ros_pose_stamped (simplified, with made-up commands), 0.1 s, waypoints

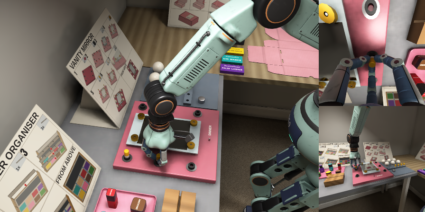R 506 227 52, 1 0 -100, 53 85 0, 10, tips 0 -13 146, 12 7 145, -11 6 145. Base. Camera 407 822 841, 12 -72 -68, -99 -17 1
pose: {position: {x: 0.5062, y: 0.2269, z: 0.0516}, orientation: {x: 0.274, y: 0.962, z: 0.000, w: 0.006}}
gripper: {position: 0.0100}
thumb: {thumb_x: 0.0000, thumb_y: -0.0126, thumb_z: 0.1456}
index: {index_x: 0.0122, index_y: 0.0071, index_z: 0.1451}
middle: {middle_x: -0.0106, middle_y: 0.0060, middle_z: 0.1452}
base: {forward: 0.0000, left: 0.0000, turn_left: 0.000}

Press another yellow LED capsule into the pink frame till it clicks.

pose: {position: {x: 0.5052, y: 0.2265, z: 0.0390}, orientation: {x: 0.274, y: 0.962, z: -0.001, w: 0.004}}
gripper: {position: 0.0000}
thumb: {thumb_x: 0.0000, thumb_y: 0.0024, thumb_z: 0.1375}
index: {index_x: -0.0057, index_y: -0.0040, index_z: 0.1338}
middle: {middle_x: 0.0077, middle_y: -0.0040, middle_z: 0.1339}
base: {forward: 0.0002, left: 0.0001, turn_left: 0.000}
